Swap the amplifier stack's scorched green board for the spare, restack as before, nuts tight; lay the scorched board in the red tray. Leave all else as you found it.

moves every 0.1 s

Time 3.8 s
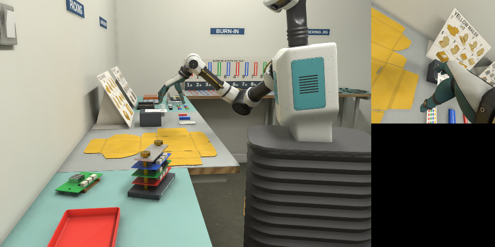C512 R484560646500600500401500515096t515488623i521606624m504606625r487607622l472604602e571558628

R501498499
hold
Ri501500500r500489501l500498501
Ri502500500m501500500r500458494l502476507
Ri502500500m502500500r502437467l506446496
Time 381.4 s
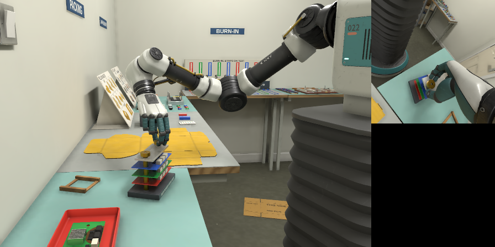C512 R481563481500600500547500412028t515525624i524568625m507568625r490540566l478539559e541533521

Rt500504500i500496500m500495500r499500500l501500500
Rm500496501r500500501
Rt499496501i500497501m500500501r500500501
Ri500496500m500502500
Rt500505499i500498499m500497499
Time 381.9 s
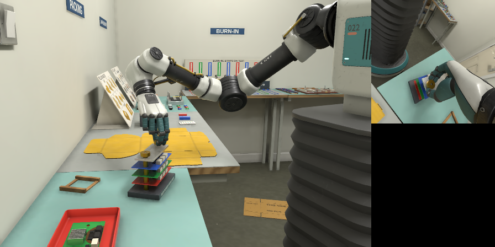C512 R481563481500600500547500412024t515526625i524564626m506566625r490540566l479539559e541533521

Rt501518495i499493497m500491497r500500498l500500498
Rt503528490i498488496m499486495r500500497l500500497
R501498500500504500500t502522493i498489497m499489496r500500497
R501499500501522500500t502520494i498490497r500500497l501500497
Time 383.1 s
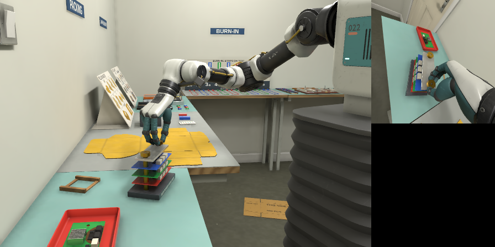C512 R482563481501600500433501425017t515531624i524563625m506564625r490541557l479540552e560522548

R500499500500547501500r499501499l500501499
R500499500501547501500
R499499501501546500500
R499499501501547500500r500502499
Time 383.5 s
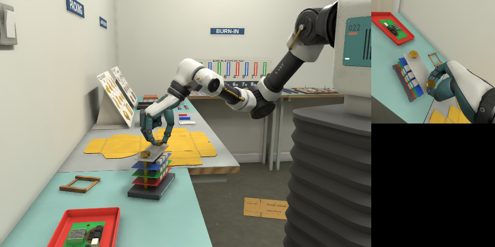C512 R482563481500600500403500478017t516531624i524563625m506564625r490542556l478541551e567545529

R499499501501548500500
R500499501501551500500
R500499501502554500500
R501499501502556499500
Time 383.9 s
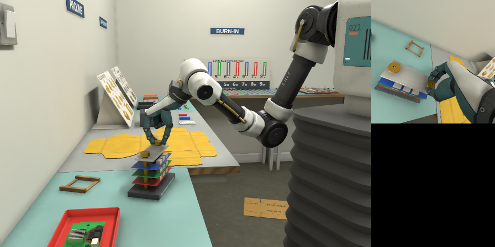C512 R482563481500600499410500543017t516530624i524562625m506563625r490543555l478541551e566559495

R501499501502556499500
R501498501501541500500
hold
R502498501501505500500
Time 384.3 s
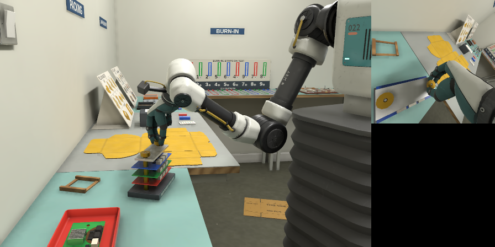C512 R481563480500600500446500584017t515530624i524562625m506563625r490543555l478541551e561557479

hold
hold
R502499501501498500500t501518494i498492497m500491496
R502499501500492500500t500503499i500499499m500498499
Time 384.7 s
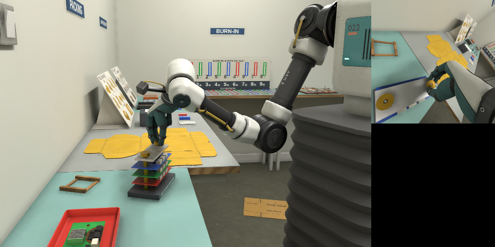C512 R481563480500600500446500584017t515530624i524562625m506563625r490543555l478541551e560557478

R502499501500474500500t500498500i500502500m500502500
R502499502500454500500t500496500i500503500m500503500
R502499502500442500500t500493500i500507500m500508500r500499501l500499501
R501498501500440500500t500493500i500508500r500499502
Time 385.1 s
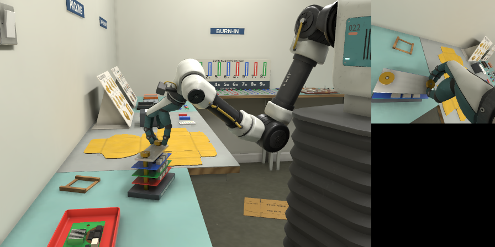C512 R482563481501600500413500549027t515525624i524567625m506568625r490543556l478541551e566559492

R500497499500444501500t500496500r500499505l500499504
R500497498500448501500i499502500r500497505
R501497497499451500500r500498506l501499506
R502497497499452500500m501500500r500499505
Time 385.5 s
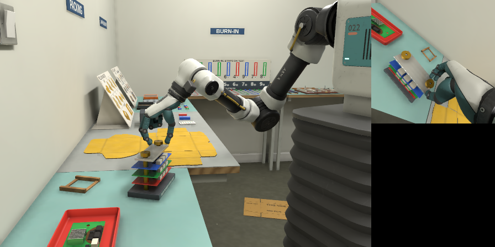C512 R481563482500600501401500483036t515521624i524572625m506572625r490540562l478540555e567548525

R502498497499452500500l501499504
R502498497499453500500r500500502l500500502
R501498497499453499500l500500501
R501497497499455499500r500500501
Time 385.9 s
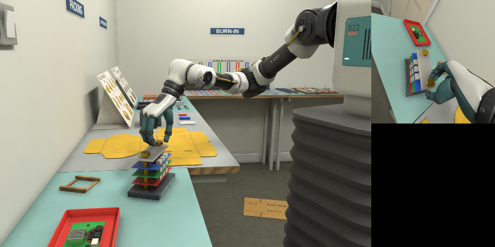C512 R482563482500600502429502430036t515521624i523572625m507572625r490540565l479539559e561524547

R500497497498468500500
R500497497498484501500
hold
hold
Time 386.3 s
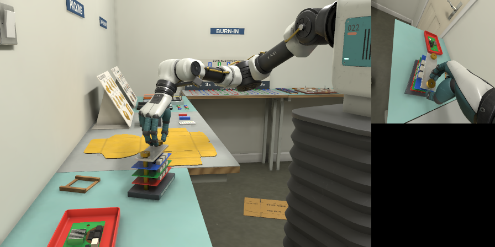C512 R482563481500600500452500412036t515521624i523572625m507572625r490540566l479539559e557520548

hold
hold
hold
R501499498
hold
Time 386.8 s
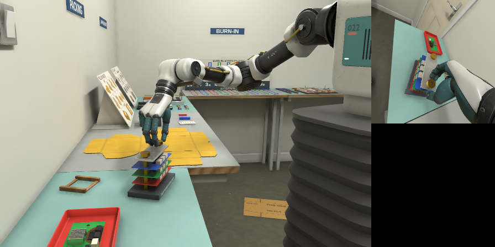C512 R482563481500600500452500412036t515521624i523572625m507572625r490540566l479539559e558520548

hold
hold
Rt500509500i500492500m500491500
Rt500511500i500489500m500489500
Rt500506500i500495500m500495500
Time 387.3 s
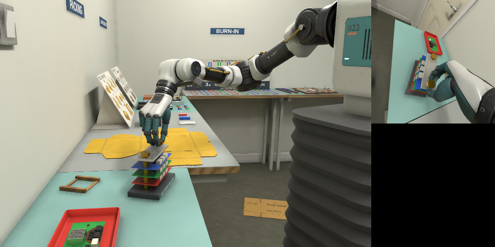C512 R482563481500600500452500412021t515529624i524565625m507566626r490540566l479539559e558520548

Rt501506498i500499499m499498498r500500499l500500499
Rt502516494i499494497m499493496r500500497l501500497
Rt503526489i498488496m499488494
R500498499501506500500t503524491r500500497l501501497
R500498499501522500500t502524491i498486496m500486495r500500497
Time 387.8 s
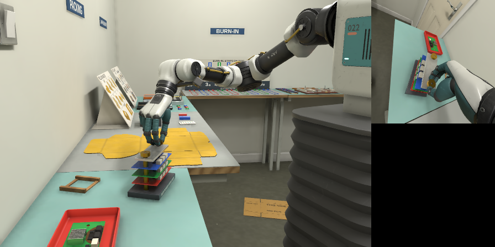C512 R482563481500600500450500413018t515532623i524565624m506565624r490540563l479539556e558521548

R500498498500537500500t502524491r500500497l500500498
R500498498500545501500t502525490i498486496m500486495r500500497l500500498
R500498499500548501500t503526490r500500497l500500498
R500498499500548501500
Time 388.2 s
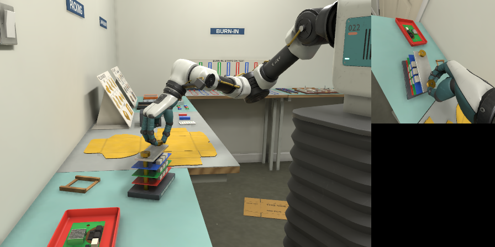C512 R482563481500600500413500451017t514532623i524564625m506565625r490540559l479540554e564533542

R499498499501547500500r500501498l500501498
R499498500501547500500
R499498500501544500500
R500498500501529500500t506527489r499501499l500501499
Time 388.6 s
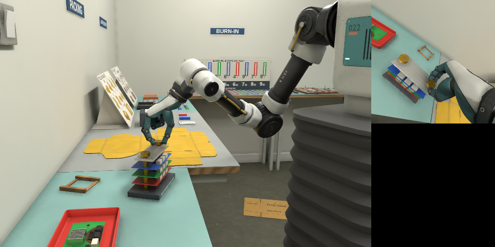C512 R482563480500600499401500511017t513531623i524563625m507564625r490541557l479541552e568555510

hold
hold
Rt508526490r500501499
Rt503513496i499494498m499494498r500501500
